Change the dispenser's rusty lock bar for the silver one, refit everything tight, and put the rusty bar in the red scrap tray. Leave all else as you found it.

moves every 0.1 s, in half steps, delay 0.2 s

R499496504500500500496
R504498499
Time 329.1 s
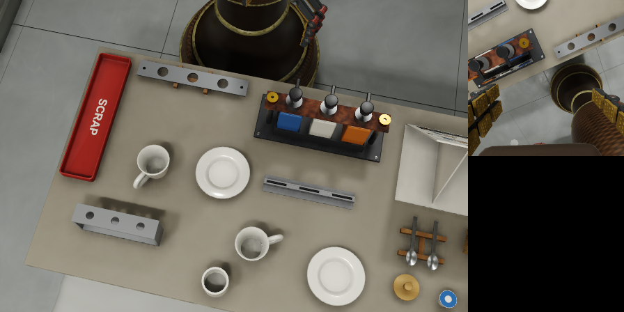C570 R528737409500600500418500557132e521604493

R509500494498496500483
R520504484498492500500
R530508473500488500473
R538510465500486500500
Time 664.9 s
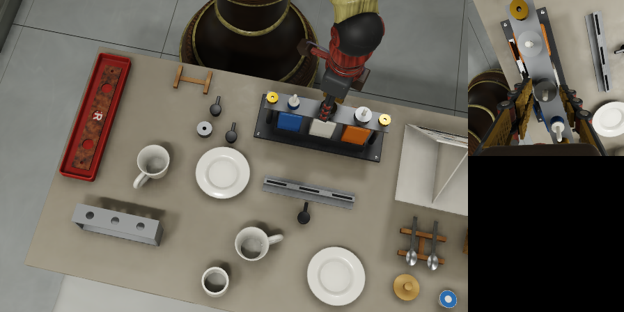C570 R558769379500600500465500406043e537631456

R500496502498376500500
R500496502498376500500
R499496504500380500500
R499496504500404500500
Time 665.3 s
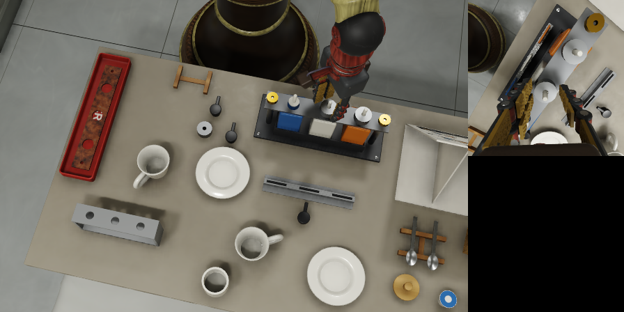C570 R558769379500600500551500414043e537631457

R499496504500432500482
R499496504500464500500
hold
hold
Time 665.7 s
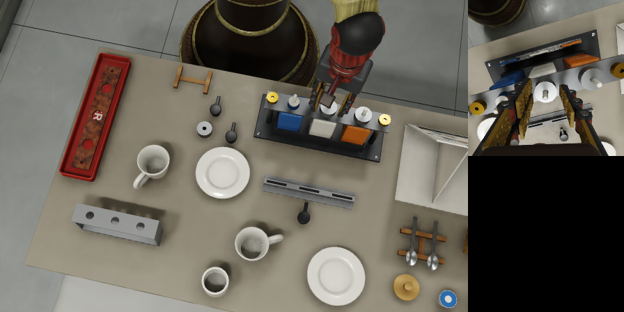C570 R558769380500600500592500460043e537630457

hold
hold
hold
hold
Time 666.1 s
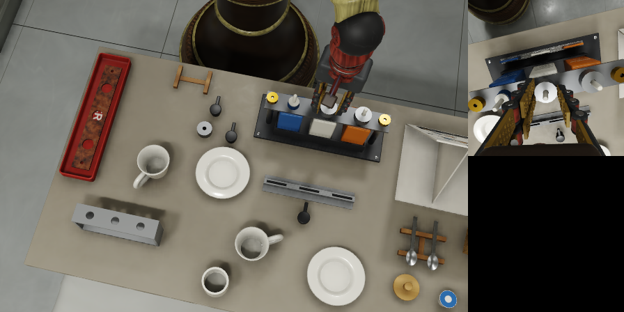C570 R558769380500600500592500462034e537631457

hold
hold
hold
hold
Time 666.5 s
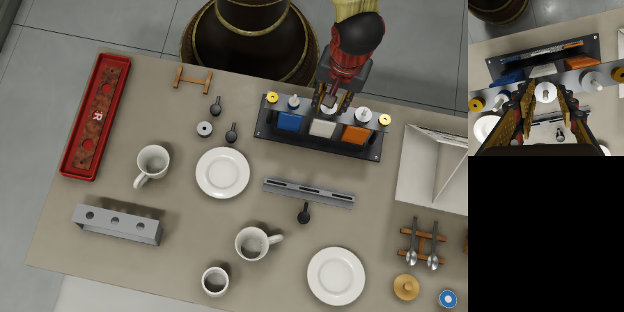C570 R558769380500600500592500462033e537631457

R500496502500532500500
R500498502500566500500
R500498502500596500500
R500498502500612500500
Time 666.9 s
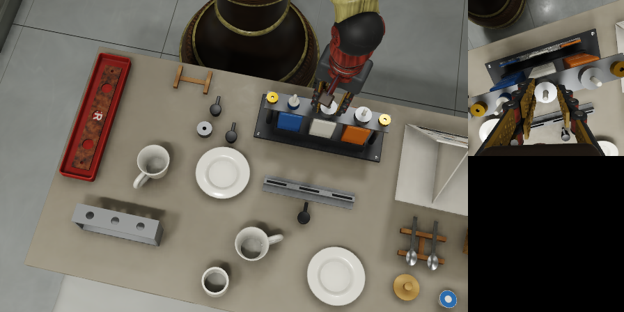C570 R558769380500600500586500448033e537631457

R500498502500622500500
R500498502500624500500
R499498504500624500500
R499498504500624500500
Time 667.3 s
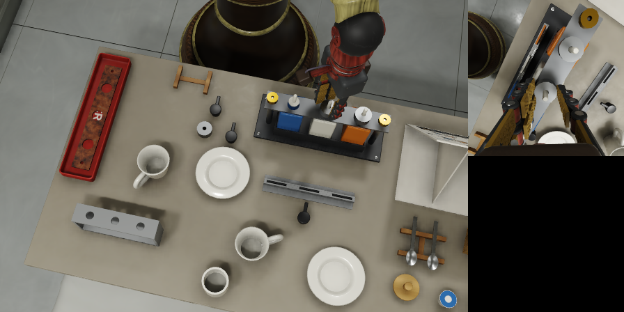C570 R558769379500600500522500403033e537631456

R499498504500624500500
R499498504500624500500
R499498504500624500500
R499498504500624500500
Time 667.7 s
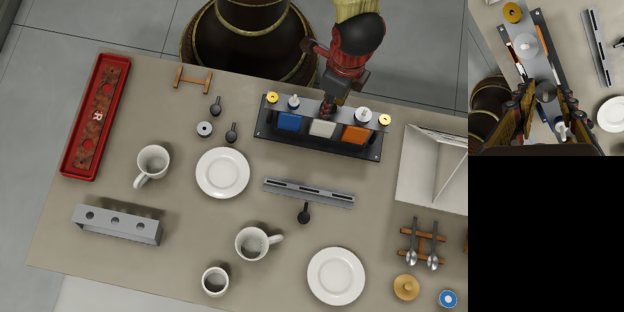C570 R558770379500600500430500429033e537631456

R499498504498624500500
R499498504498624500500
R499498504500624500500
R499498504500624498500
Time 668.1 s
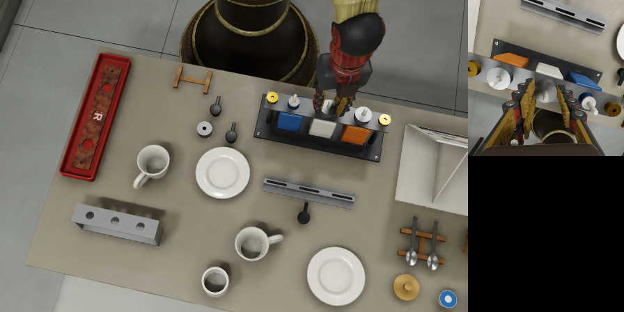C570 R558770379500600500400500509033e537631457

R499498504498624498500
R501498504498620500500
R501498504500598500500
R501498504498572498500
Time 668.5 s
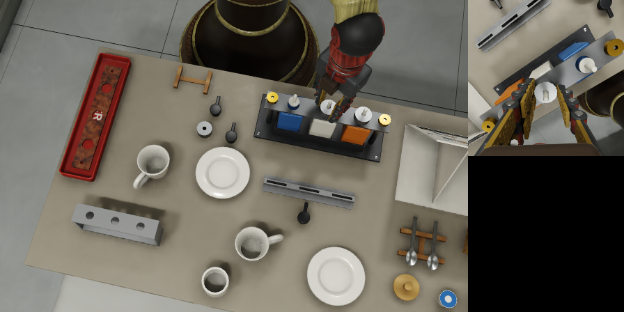C570 R558770379500600500436500576033e537631456

R501496504498556498500
R501496504498550500500
R501496504498544500500
R501496504498540500500
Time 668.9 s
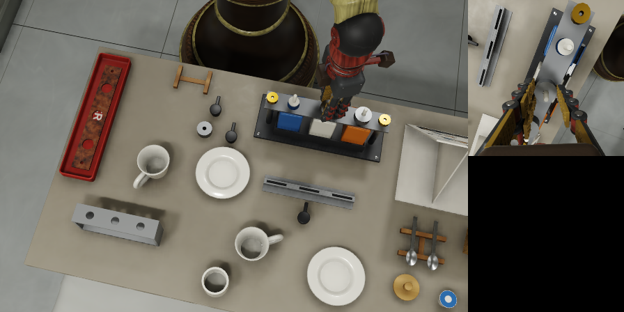C570 R558770380500600500482500598033e537631456

R501496504498532500500
R500496502498524500500
R500496502498514500500
hold
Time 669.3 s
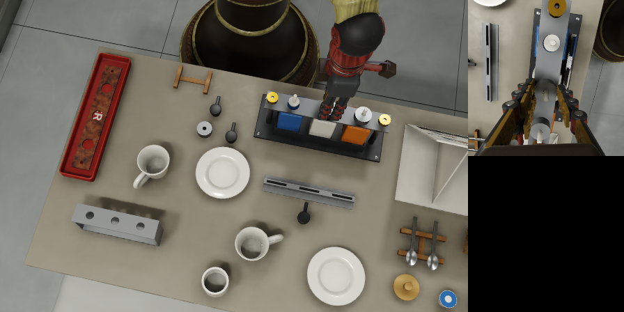C570 R558770380500600500507500600033e537631457

hold
R502496502498502500510
hold
hold
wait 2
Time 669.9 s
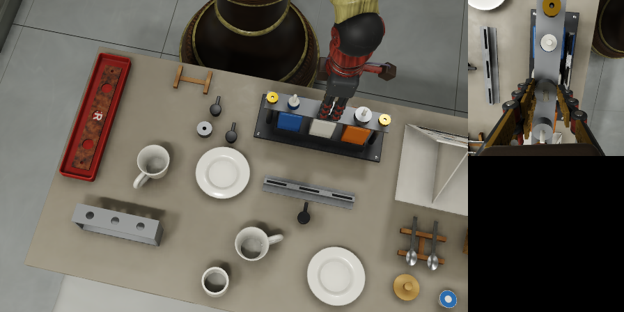C570 R558770380500600500511500599033e537631456

R500496502
hold
hold
hold
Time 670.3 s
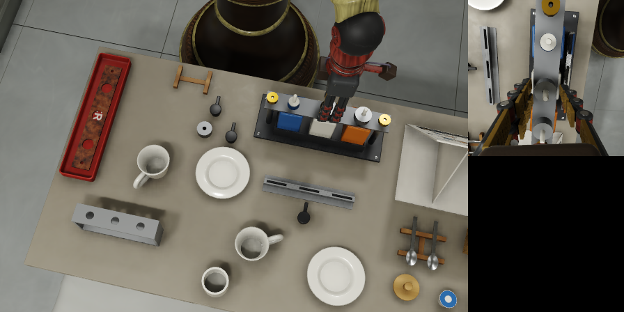C570 R558770380500600500511500599043e537631457

R499488504
R499478504
R499460504500496500500
R497448504500490500500
R491448502500484500500
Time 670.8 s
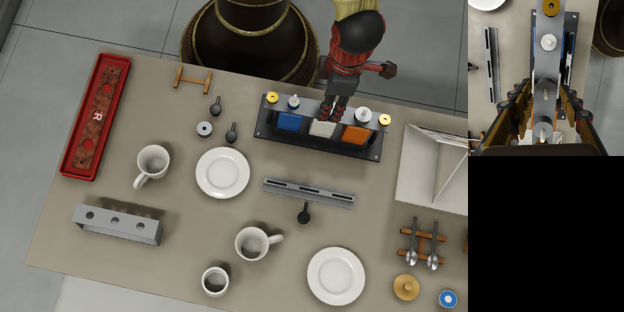C570 R558768380500600499511501599043e537630458

R479460502500478500500
R457480501502476500500
R436490501500472500500
R413496505500466500500
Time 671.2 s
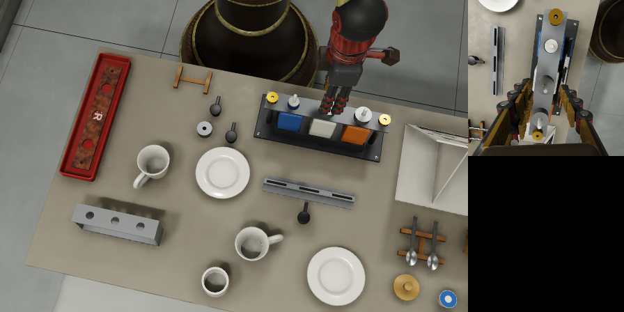C570 R556759380500600499500501600043e535625461

R397496506500458500503
R385496505500452500500
R377496504500450502500
R375496503500450502500
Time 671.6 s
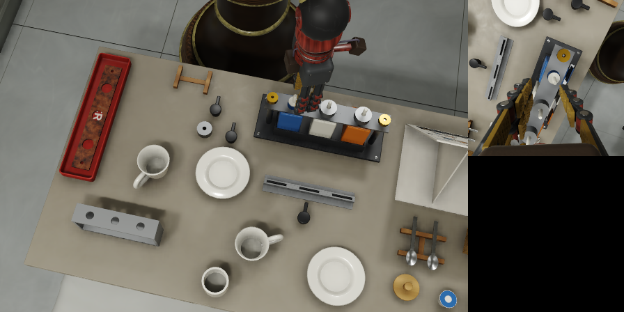C570 R539759380501600500476500597043e527624462

R374498505500450502500
R379500504500448502500
R387506506500450502500
R405522503500452502500
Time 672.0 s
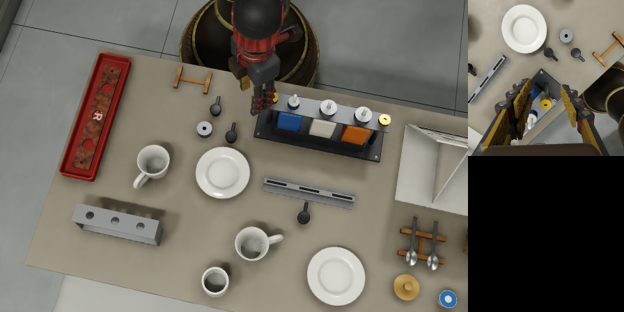C570 R514758380501600500443501582046e516623463

R428542504499452504500
R454568503499452504500
R475586503500452502500
R489592504500456502500
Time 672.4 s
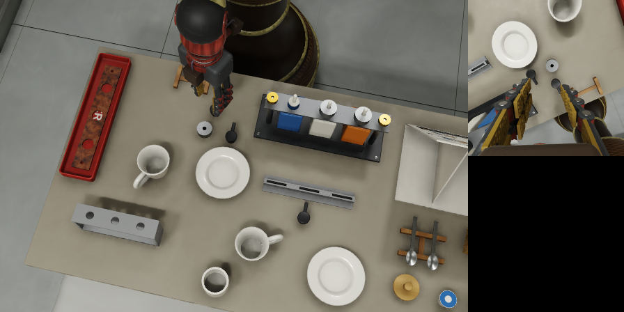C570 R494763380501600500418501558046e507626460

R498586502500462502500
R502570502500472502500
R502554502498482502500
R502534502
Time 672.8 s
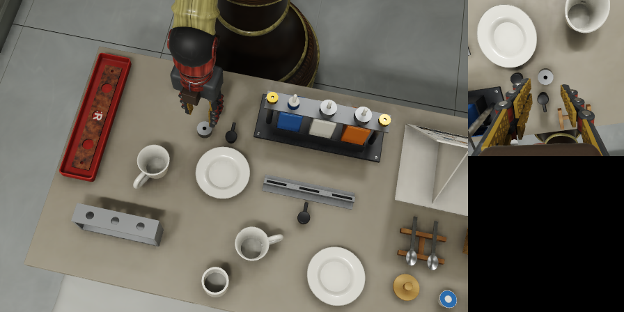C570 R490784380500600501404500527046e503638450

R501520504498498500500
R502510502
R500502502
hold
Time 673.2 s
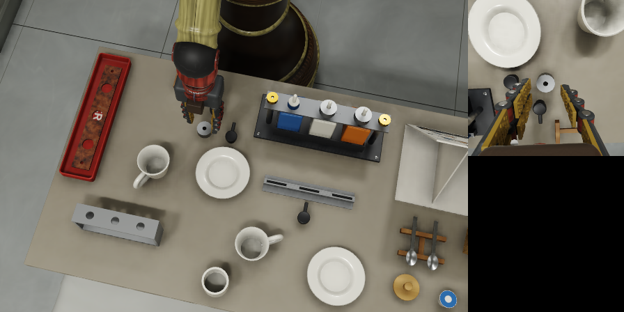C570 R490791380500600500402500522046e503641448

hold
R499504504
R499516504
R499530504
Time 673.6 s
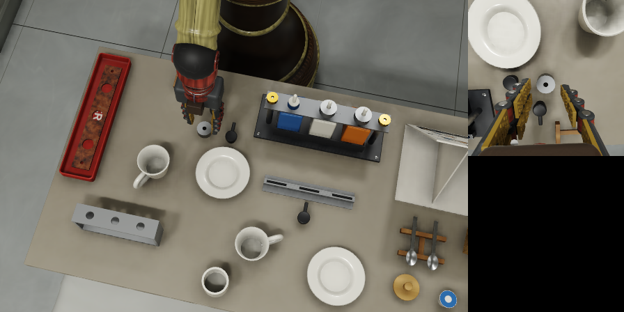C570 R490792380500600500402500522046e503642448

R500536502
R502534502
R502522502
R500508502
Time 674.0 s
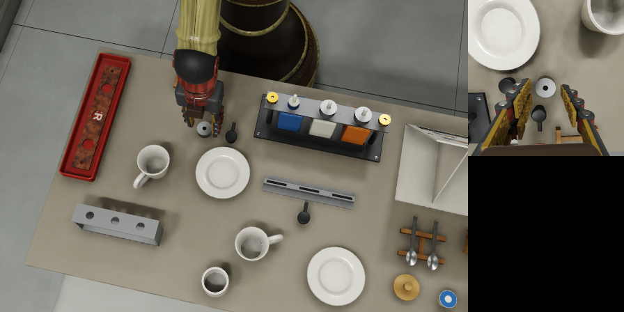C570 R490798380500600500402500522046e502646445

R499500504
hold
R500496502500500500481
hold
